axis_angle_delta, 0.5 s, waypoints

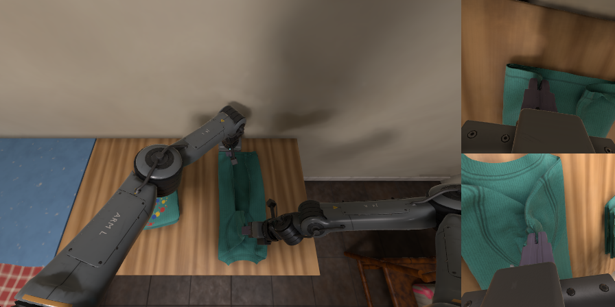R 230 -59 69, -1 55 -84, 1 84 55, 3. L 570 7 40, 5 4 -100, 0 -100 -4, 4. Base. Head 0 66. Camera 220 0 816, 41 0 -91, 0 -100 0

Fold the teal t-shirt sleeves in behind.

right position: 0.0 -1.6 -2.6; rotation: 1.00 -0.07 0.01 5.1; gripper: 0.0
left position: 0.0 -0.8 -0.8; rotation: 0.71 -0.70 0.08 0.2; gripper: 0.0
base: 0.0 0.0 0.0
